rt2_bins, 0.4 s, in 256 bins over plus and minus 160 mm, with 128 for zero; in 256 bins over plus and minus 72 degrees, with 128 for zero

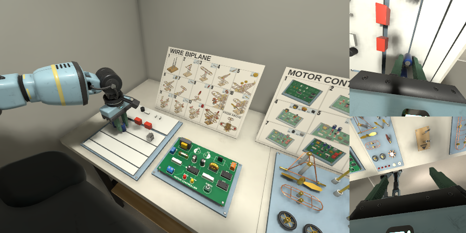R 413 -384 324, 0 0 -100, 0 -100 0, 110. L 461 474 28, 0 0 -100, -100 -1 0, 25. Base. Head 31 41. Camera 172 44 492, 64 39 -66, 52 -85 0

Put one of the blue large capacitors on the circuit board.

0 128 128 128 128 128 128 0 128 127 136 128 128 128 221 128 128 128 128 128
